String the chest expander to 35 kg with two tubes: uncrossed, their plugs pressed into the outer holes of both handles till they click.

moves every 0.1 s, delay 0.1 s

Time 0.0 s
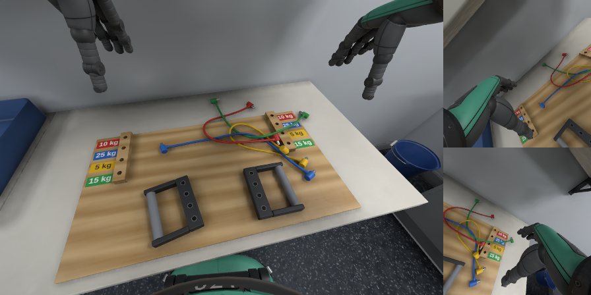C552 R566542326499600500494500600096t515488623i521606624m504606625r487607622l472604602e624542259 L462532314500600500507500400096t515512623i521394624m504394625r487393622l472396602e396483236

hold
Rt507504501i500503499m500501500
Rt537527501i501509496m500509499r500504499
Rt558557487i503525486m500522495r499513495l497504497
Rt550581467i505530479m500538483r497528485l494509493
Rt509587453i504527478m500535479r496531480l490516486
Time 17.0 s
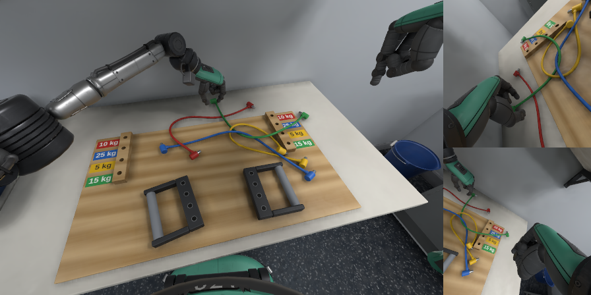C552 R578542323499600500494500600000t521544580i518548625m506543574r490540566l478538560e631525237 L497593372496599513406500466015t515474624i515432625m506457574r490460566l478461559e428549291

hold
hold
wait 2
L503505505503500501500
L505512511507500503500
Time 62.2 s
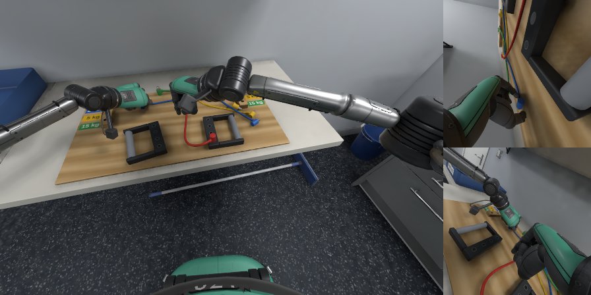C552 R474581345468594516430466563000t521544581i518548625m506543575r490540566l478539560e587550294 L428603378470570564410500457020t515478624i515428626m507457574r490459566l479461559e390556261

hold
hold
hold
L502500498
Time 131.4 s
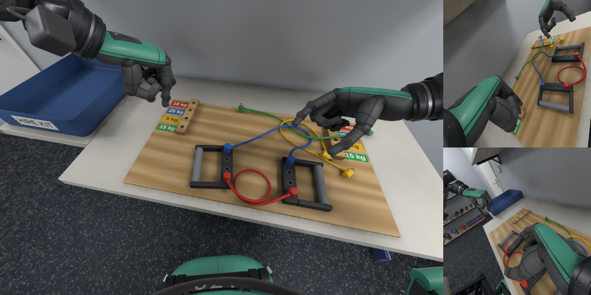C552 R548558302428557461456506589048t515504624i515589626m507544574r490540566l478539560e631534224 L474555320506600503422507438000t521456580i517452624m506456574r490460567l477461560e386541261

R500501500
hold
hold
hold
hold
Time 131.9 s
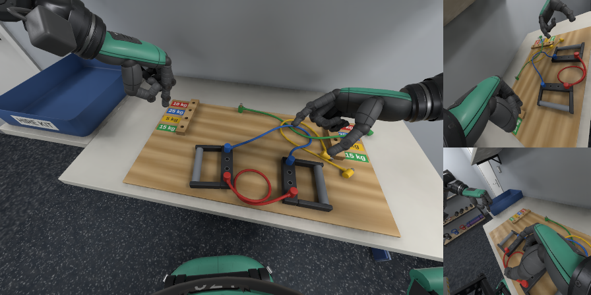C552 R548558303428557461456506589048t515504624i515589626m507544574r490540566l478539560e631534224 L474555320506600503422507438000t521456580i517452624m506456574r490460567l477461560e386541261

hold
hold
hold
hold
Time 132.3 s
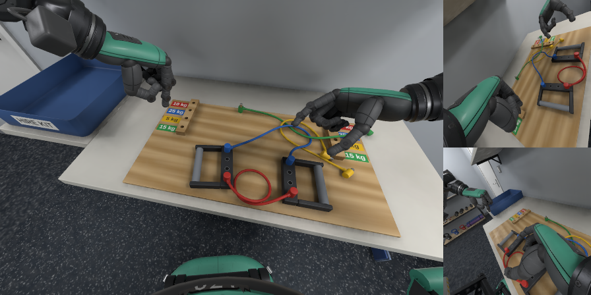C552 R548558303428557461456506589048t515504624i515589626m507544574r490540566l478539560e631534224 L474555320506600503422507438000t521456580i517452624m506456574r490460567l477461560e386541261

hold
hold
hold
hold
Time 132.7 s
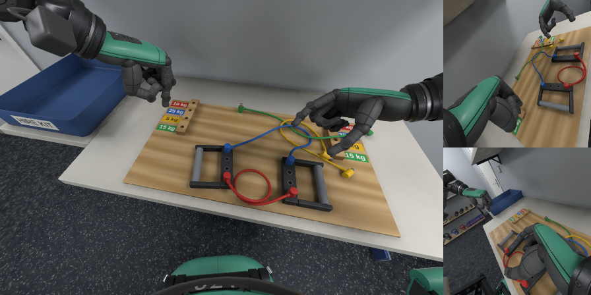C552 R548558303428557461456506589048t515504624i515589626m507544574r490540566l478539560e631534224 L474555320506600503422507438000t521456580i517452624m506456574r490460567l477461560e386541261

done
